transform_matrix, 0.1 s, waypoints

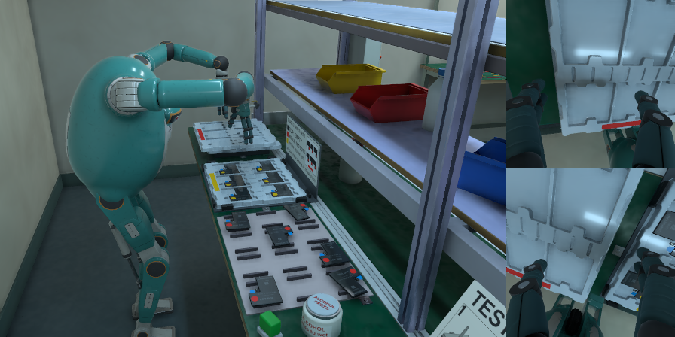R 439 31 110, -5 17 -98, 36 -92 -18, 126, tips 0 -75 145, 12 74 147, -12 74 147. L 419 311 110, 1 -18 -98, 0 -98 18, 126, tips 0 75 145, 12 -74 147, -12 -74 147. Base. Camera 108 -1662 709, 21 89 -40, 98 -22 1
right matrix: 0.932 0.358 -0.054 0.439 0.362 -0.916 0.171 0.031 0.012 -0.179 -0.984 0.110; gripper: 0.126; thumb: 0.000 -0.075 0.145; index: 0.012 0.074 0.147; middle: -0.012 0.074 0.147
left matrix: 1.000 0.001 0.014 0.419 0.003 -0.984 -0.176 0.311 0.013 0.176 -0.984 0.110; gripper: 0.126; thumb: 0.000 0.075 0.145; index: 0.012 -0.074 0.147; middle: -0.012 -0.074 0.147
base: 0.000 0.000 0.000

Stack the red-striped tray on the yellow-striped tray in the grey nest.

right matrix: 0.989 0.149 -0.013 0.458 0.149 -0.972 0.184 0.047 0.015 -0.184 -0.983 0.110; thumb: 0.000 -0.076 0.145; middle: -0.012 0.073 0.147
left gripper: 0.125; thumb: 0.000 0.075 0.146; index: 0.012 -0.073 0.147; middle: -0.012 -0.073 0.147
base: 0.000 0.001 0.000
